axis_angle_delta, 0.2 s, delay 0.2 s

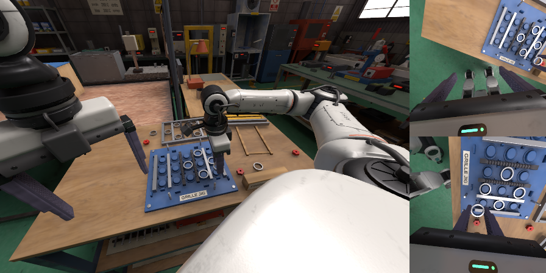R 336 -318 943, -6 -9 -99, 85 -53 0, 38. L 372 -22 1093, 0 0 -100, 0 -100 0, 128. Base. Head -43 39. Camera 132 -59 1344, 57 -53 -63, -68 -73 0

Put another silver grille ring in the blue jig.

right position: 6.3 8.4 -0.1; rotation: -0.43 0.19 0.88 2.3; gripper: 0.1
left position: 0.0 0.0 0.0; rotation: -0.65 0.76 0.06 0.1
